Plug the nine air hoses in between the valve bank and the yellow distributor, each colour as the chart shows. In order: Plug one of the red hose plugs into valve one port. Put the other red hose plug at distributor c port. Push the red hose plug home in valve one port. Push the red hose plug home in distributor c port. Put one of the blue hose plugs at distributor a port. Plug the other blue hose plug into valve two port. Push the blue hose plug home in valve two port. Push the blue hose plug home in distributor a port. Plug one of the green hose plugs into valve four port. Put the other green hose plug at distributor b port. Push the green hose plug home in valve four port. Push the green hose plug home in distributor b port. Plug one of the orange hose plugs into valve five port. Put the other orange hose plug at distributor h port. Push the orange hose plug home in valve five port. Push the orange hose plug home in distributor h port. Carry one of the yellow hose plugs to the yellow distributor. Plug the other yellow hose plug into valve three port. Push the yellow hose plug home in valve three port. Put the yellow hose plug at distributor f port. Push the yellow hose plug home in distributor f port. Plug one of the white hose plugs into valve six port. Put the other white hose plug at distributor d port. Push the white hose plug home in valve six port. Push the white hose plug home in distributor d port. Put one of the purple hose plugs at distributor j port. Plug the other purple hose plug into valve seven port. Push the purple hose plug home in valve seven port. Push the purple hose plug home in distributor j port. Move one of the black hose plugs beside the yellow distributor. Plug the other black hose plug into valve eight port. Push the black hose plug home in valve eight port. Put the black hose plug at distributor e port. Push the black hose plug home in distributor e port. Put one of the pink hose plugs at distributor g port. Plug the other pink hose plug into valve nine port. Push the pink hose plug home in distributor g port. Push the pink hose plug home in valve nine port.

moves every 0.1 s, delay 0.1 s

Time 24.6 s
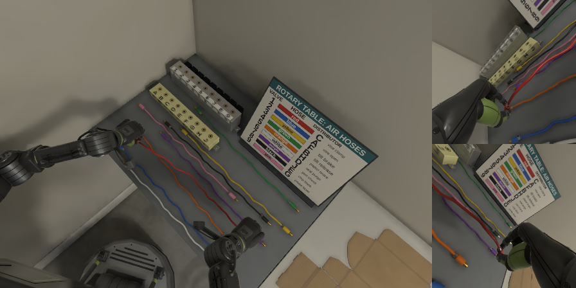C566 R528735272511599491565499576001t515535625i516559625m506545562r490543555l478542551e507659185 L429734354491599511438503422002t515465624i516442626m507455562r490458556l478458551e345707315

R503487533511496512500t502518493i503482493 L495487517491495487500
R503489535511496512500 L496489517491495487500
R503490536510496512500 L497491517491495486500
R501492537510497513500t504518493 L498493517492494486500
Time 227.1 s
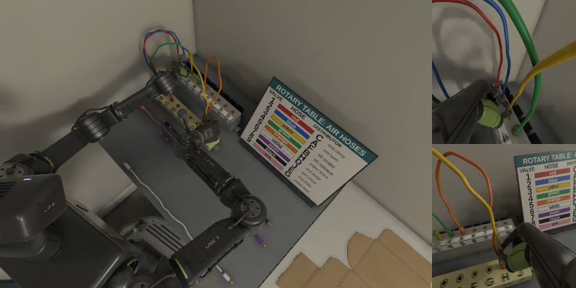C566 R493739374483574565597500525000t515537623i516559625m507545563r490543556l478542551e523694277 L474735431560573534557492418009t515470624i515436626m506456574r490459564l478460558e394718356

L478472475503500503500t500502500i500500499e480502505
R498500500500501500500 L474469469503499503500i500501500e478502505
R490501503500503500500 L472475465499497499500r500501501l501501501e479507501
R481503507500505500500 L471483463494495493500t500499500e480511497
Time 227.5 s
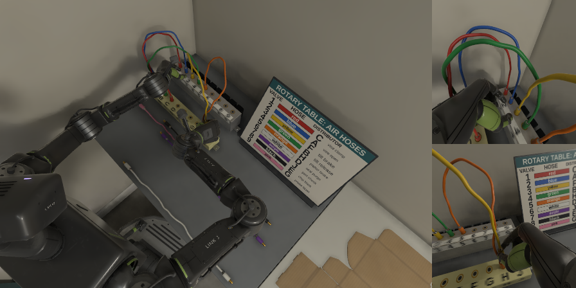C566 R493739374484574565597500524000t515537623i516559625m507545563r490543556l478542551e522694278 L464724420556573538559497419014t515474624i515433625m506456574r490459565l478460559e384720357

R471505511500507500500 L471490462491494490500
R465507512499509501500e467508530 L472493464490494489500
R467506511500508501500 L477496471491495490500
R473504508500505501500t515528486i506464480 L483497480494496492500
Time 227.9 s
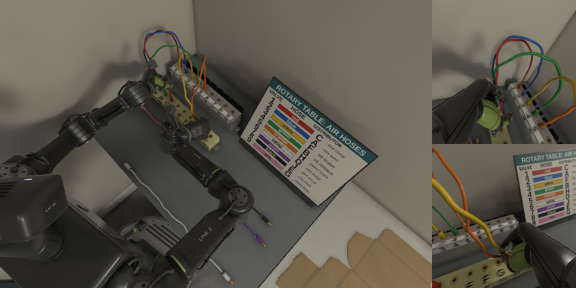C566 R483741378492574566599500512000t501545619i518558625m507545563r490543556l478542551e510697289 L453719403564569535563478426013t515473624i515433625m506456574r490460566l479461560e377726354

R485503504e485509509 L491499489497498496500
R496501501500501500500t511511495i501496498 L498499496
Rt508506498i499502503l500500499 L502499498499500500500
R501500499t508509496i500499500
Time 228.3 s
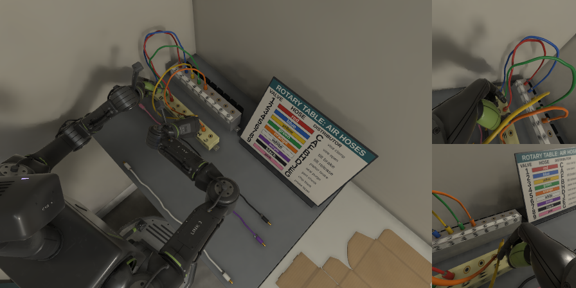C566 R477742380494575566600500509000t510560613i521531612m507547563r490543556l478542551e506699291 L449719400567566534564472429013t515473624i515433625m506456574r490460566l479461560e376728352

Rt506505499i500500501m500498499
Rt505498503i499505504r500501499 L499498499
Rt505491506i498512508m500499499
Lt501500501
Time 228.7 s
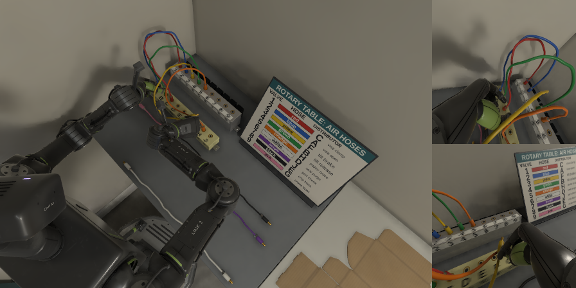C566 R477742380494574567600500509000t511558615i520532614m506547564r490543555l478542550e506699291 L450719400567567533564471429013t515473624i515433625m506456574r490460566l479461560e376728352

Rt505494503i499510505m500498499
Rt505482508i497517510m500497510r500497511l501497509
Rt505482508 Lt500501500
Rt505486506i497513507r500498509
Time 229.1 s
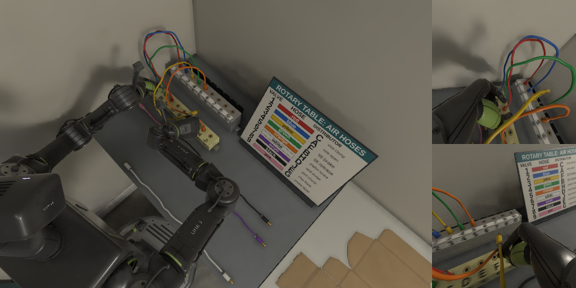C566 R477742380494574566600500509000t509551619i519539620m506544569r490541561l478540555e506699291 L450719400567567533564471429013t516472625i515433625m506456574r490460566l479461560e376728352

Rt506491505i498508503m500500503
Rt507493505 Lt499500500
Rt507494504
Rt507497504
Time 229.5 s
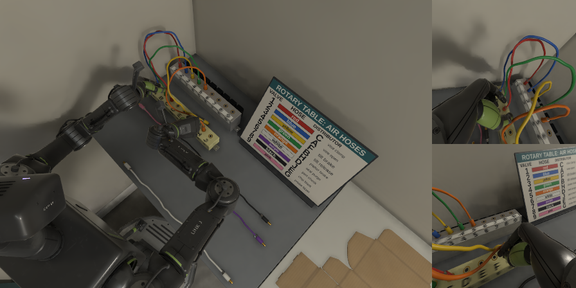C566 R477742380494574566600500509000t508550621i519540621m506544574r490540566l479539559e506699291 L450719400567567533564471429013t516473625i515433625m506456574r490460566l479461560e376728352

Rt507497503
R500499498t507490503i497518505
R497498493t507478502i496532504
R493498488t507480502i496535503
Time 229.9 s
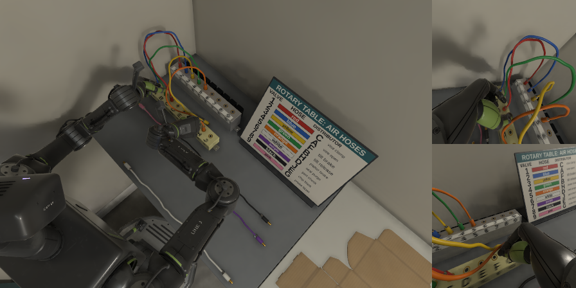C566 R477742380494574567600500509000t507549622i518543622m506545575r490540566l479539559e506699290 L450719400567567533564471429013t515472625i515433625m506456574r490460566l479461560e376728352

R489497483t507481502i496534501
R486495479t503493500i498517498
R485493475i499503500e503500498
R485491472i501490502e503497499
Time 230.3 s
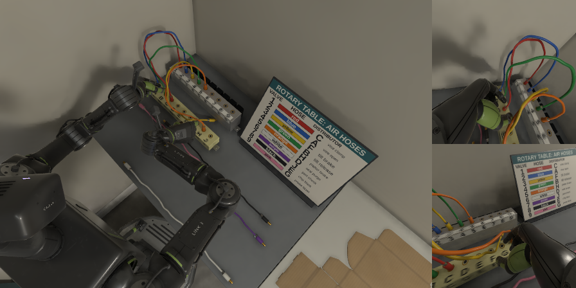C566 R472741372494574567600500509019t515528625i514581624m506544574r490540566l479539559e507700289 L450719400567567533564471429013t515473625i515433625m506456574r490460566l479461560e376728352

R486489472i501486502
R488489475
R492491481i501494500
R495493487
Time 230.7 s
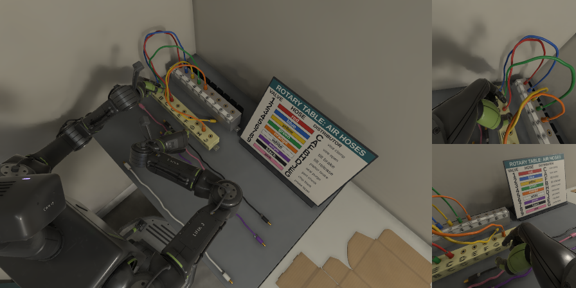C566 R467737362494574567600500509014t515527625i515569626m506544574r490540566l479539559e508700289 L450719400567567533564471429013t515473625i515433625m506456574r490460566l479461560e376728352

hold
R499498498
hold
hold
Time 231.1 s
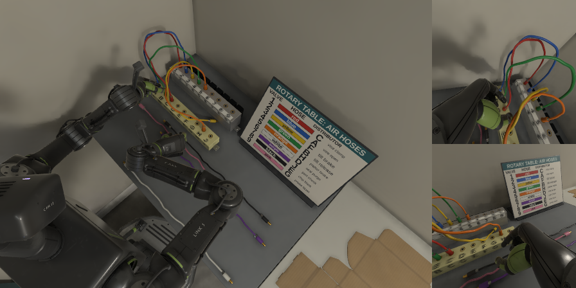C566 R465736359494574566600500509013t515527625i516567626m506544574r490540566l479539559e508700289 L450719400567567533564471429013t515473625i515433625m506456574r490460566l479461560e376728352

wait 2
R501499498
hold
R501499498
hold
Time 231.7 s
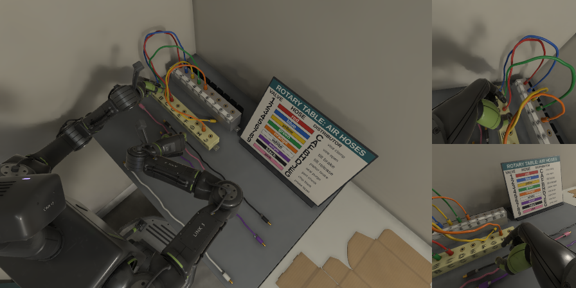C566 R465735359494574566600500509013t515527625i516567626m506544574r490540566l479539559e509700289 L450719400567567533564471429013t515473625i515433625m506456574r490460566l479461560e376728352

hold
R501499498 L500498497t500498500i500499501
R504497494499496502500 L498492490500501496500t500496499i500501500
R509494488497492503500 L498485481500502491500t501488497i501510498m500500498r500499498l500500498
R514492483495489504500e528488477 L503479475499503488500t500496499i500504499m499500500r500499500l500501500
